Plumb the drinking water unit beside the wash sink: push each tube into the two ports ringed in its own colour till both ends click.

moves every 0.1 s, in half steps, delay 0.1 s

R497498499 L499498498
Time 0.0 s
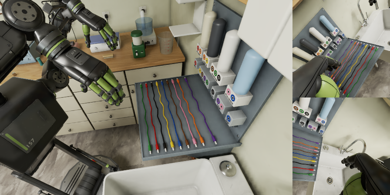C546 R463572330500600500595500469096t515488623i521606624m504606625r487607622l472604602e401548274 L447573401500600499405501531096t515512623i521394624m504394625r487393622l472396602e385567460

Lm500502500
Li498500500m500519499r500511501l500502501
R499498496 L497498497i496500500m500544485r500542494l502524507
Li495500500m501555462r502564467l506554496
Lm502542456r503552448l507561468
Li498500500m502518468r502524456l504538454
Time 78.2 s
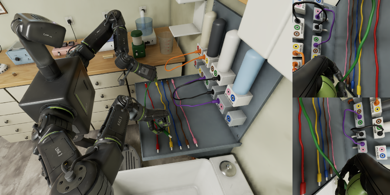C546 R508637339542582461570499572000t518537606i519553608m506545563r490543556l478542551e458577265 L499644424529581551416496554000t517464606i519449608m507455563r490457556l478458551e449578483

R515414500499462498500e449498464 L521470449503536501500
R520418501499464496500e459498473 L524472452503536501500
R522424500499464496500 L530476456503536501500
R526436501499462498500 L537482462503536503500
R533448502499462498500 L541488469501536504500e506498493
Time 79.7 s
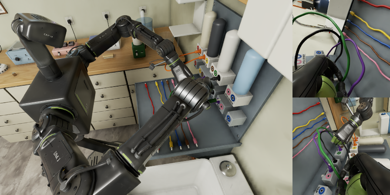C546 R547606343561579507489500599000t518537606i519553608m506545563r490543556l478542551e466580271 L546636399556581517487488598000t517464606i519449608m507455563r490457556l478458551e465585467

R527496504 L526496507
R514498503 L515498505
R505498502
L499498503499500498500
hold
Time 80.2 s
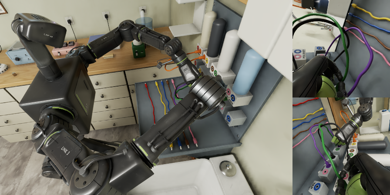C546 R553606344561579507488500599000t518537606i519553608m506545563r490543556l478542551e469581274 L551636400557580517488488598000t517464606i519449608m507455563r490457556l478458551e467588465

hold
hold
hold
R497498503 L498498505
hold
hold
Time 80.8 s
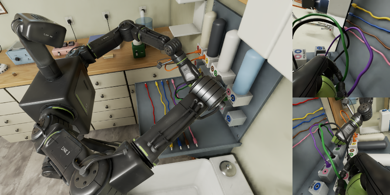C546 R553606344561579507488500599000t518537606i519553608m506545563r490543556l478542551e469581274 L551636400557580517488488598000t517464606i519449608m507455563r490457556l478458551e466588465

hold
L506500498
L510502494
L511502496
L512500497e507500484
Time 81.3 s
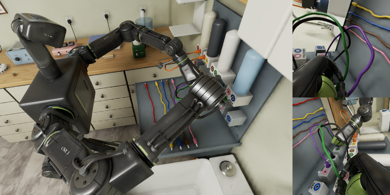C546 R553606345561579507488500599000t518537606i519553608m506545563r490543556l478542551e469581274 L553637399557580517488488599000t517464606i519449608m507455563r490457556l478458551e468589463

L513498501
L514496503
L512494504506502493500
L510492505514504486500
L514492508519504482500
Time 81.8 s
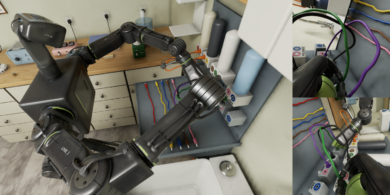C546 R553606345561579507488500599000t518537606i519553608m506545563r490543556l478542551e469581274 L557636399560578519489485598000t518464606i519449608m507455563r490457556l478458551e469588460

L521496509518502484500
L530498512511502489500
L535500512i504518487
L538498515t502481490
L543500515i504517489
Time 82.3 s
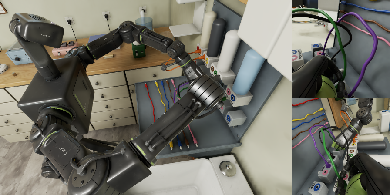C546 R552605345562578507488500599000t518537606i519553608m506545563r490543556l478542551e469581275 L560636400566571525489476596000t518464604i520449606m507455563r490457556l478458551e470588457

hold
L533498513
L521498509
L509496505
L497496503
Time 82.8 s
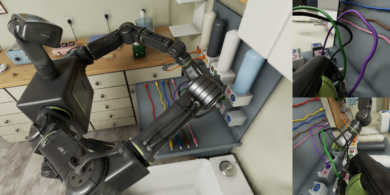C546 R552605345561579507488500599000t518537606i519553608m506545563r490543556l478542551e470581275 L560636400567570525489476596000t518464604i519449606m507455563r490457556l478458551e470588458

L487496501e491484510
L487496501
L489496500i504518487
Lt502482490i504516488
Lt502486493i503513491m500499499r500499499l500499499
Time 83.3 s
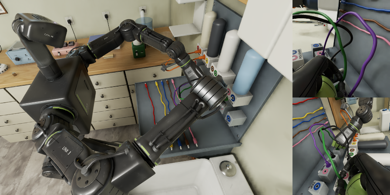C546 R554606345561579507488500599000t518537606i519553608m506545563r490543556l478542551e469581274 L559636400567570525489476596000t517464606i519449608m507455563r490457556l478458551e469585460

hold
Lt502485492i503514490
Lt501489494i502509493m500500502r500501502l500501501
L492498501t501497497i500499497m500502507r500501503l501502505
L490498502t501503499i499491499m500502511r500503509l501503507
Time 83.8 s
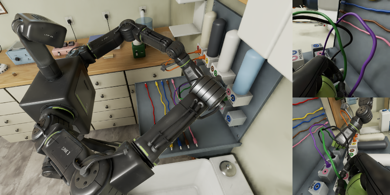C546 R553606345561579507488500599000t518537606i519553608m506545563r490543556l478542551e469581274 L558636400567570525489476596000t517464607i519448608m507455564r490457557l478459552e468585460

L489498500t500504500i498489500r500502505l500502504
L483494496t501505500i499490500r500501503
L479490495i499496500m499500502r500500502l500500502
L469480493t500501500l501500502
L458466491i500501500m500500501
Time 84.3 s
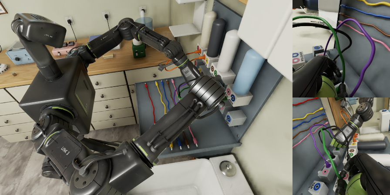C546 R553606345561579507488500599000t518537606i519553608m506545563r490543556l478542551e469581274 L554634399567570525489476596007t518469606i518437608m506456573r490459564l478461558e467583461

L457440495494498500500r500500502l501500502
L464418501487498501500e475468523
R496496506 L471404507479498502500i500501500e473472525
R495498515 L477398511473498502500e474484532
R489500547498500501500 L480410525471498503500e475500540
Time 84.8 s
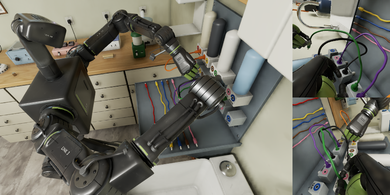C546 R553606346561579507488500599000t518537606i519553608m506545563r490543556l478542551e469581275 L545612398566573516487490599007t518469606i518438608m506456574r490459566l479461560e460575468

R484500584494500502500 L482428542471498503500e473506545
R483500604494498500500 L487450561475498501500e472518550
R482502608494498500500e526470565 L494466573481498501500
R483504605494500500500i504481486e524470572 L495484575486500501500
R488504599494500502500e524476577 L496492571485500500500
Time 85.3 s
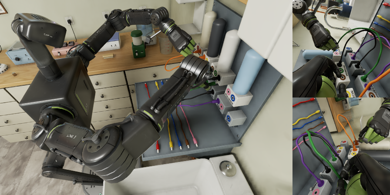C546 R549607374560580502488506599000t518537606i519553608m506545563r490543556l478542551e475573290 L543600416565576500486512598006t518469606i518438608m506456574r490459566l479461560e452579482

R495508579496500501500 L494498571487498501500
R504512559498500501500i504481486 L494498571489498500500
R506514538497500499500 L496500562492500501500
R503514525 L498500548494500500500
R500512511500500500500 L497498531
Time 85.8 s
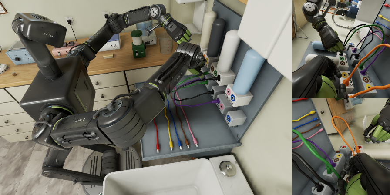C546 R550611387560580500488509599000t518537606i519553608m506545563r490543556l478542551e480572303 L542600432565576494485521597006t518469606i518438608m506456574r490459566l479461560e445588491

R499506503 L498498518
R500500500 L498498507500500500500
hold
L497498499
hold
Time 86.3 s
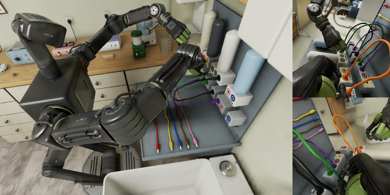C546 R550612388559581500488508599000t518537606i519553608m506545563r490543556l478542551e480573304 L542600435565576493485521597006t518469606i518438608m506456574r490459566l479461560e444589492

hold
hold
R498498494 L498496494
R497498493 L497496493
hold
hold
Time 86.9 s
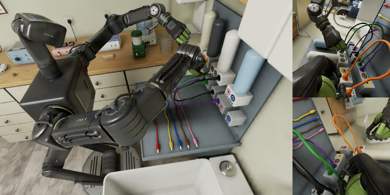C546 R550612387559581501488508599000t518537606i519553608m506545563r490543556l478542551e480573304 L542600434565576493485521597006t518469606i518438608m506456574r490459566l479461560e445589492

hold
R504504499
R512510497
R514510499 L499498496
R512506497
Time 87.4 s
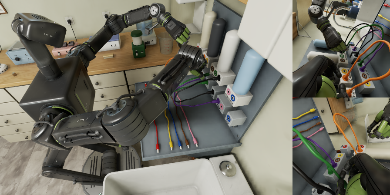C546 R552614388559581500488508599000t518537606i519553608m506545563r490543556l478542551e481575305 L542600434565576493485521597006t518469606i518438608m506456574r490459566l479461560e445588492

R507502497
hold
hold
hold
hold
hold
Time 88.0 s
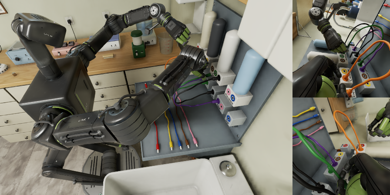C546 R553614387559580500488509599000t518537606i519553608m506545563r490543556l478542551e482575305 L542600434565576493485521597006t518469606i518438608m506456574r490459566l479461560e445589492

R504502499
R509502501
R515502500
R517500500
R513500499e504502516
R507498497
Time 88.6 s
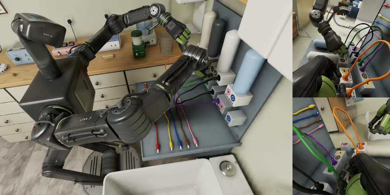C546 R556615388559581500488509599000t518537606i519553608m506545563r490543556l478542551e483577308 L542600434565576493485521597006t518469606i518438608m506456574r490459566l479461560e445589492

R507490495
R507486495
R507482495
R507480495499500498500
R507484497494498491500
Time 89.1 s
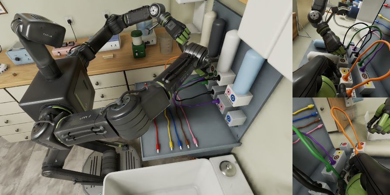C546 R556613389559581500488509599000t518537606i519553608m506545563r490543556l478542551e483576310 L542600434565576493485521597006t518469606i518438608m506456574r490459566l479461560e445589491

R510492498489498483500
R512500497486498480500
R517502495486498480500
R525502497
R534500493
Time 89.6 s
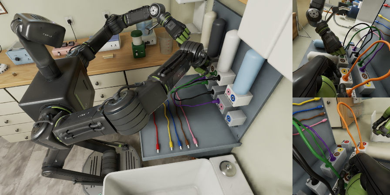C546 R558612388570571493487522597000t518537605i519552607m506545563r490543556l478542551e482573311 L541600434565576493485521597006t518469606i518438608m506456574r490459566l479461560e445589491

R540500493500502496500
R543502494i504482488
R535504495
R532502494
R521502494t502520491
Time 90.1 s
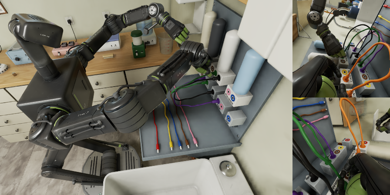C546 R560612388570571493488522597000t518536604i519552606m506545563r490543556l478542551e483575313 L540599434565575494485521597006t518469606i518438608m506456574r490459566l479461560e445589491

R507500495
R494500496e491484488
R485498495t502520489e490482487
R485498495e494492491
Re499500498
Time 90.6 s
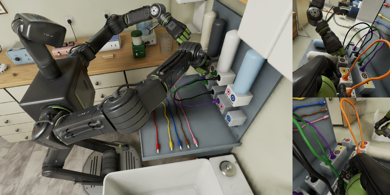C546 R558612388571570493489522597000t518536606i519552608m506545563r490543556l478542551e481571310 L543600434565576493485521597006t518469606i518438608m506456574r490459566l479461560e445589492

Rt502518490i504483488
Rt502520488i504481486
Ri504482486
R493498498t502514491i503488490m500500502r500499502l500499501
R490498497t500503497i500500496m500498507r500499503l501498505
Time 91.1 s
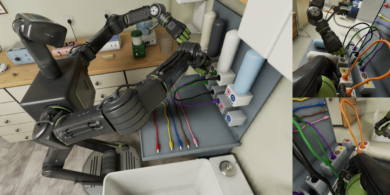C546 R558612388571570492489522597000t518537607i519553609m506545563r490543556l478542551e481571310 L542600434565576493485521597006t518469606i518438608m506456574r490459566l479461560e445589492

Rt500496500i499508499m500499507r500498508l501498506
R488498498t500494500i499509499r500499505 L495496498
R485494500t501493500i499509500m500500502 L486496497500498500500e493492503
R486486501t501496500i500504500m500500502r500500502l500500502 L473498496501496502500
R478478500t500499500i500501500m500500502 L455500494501492502500
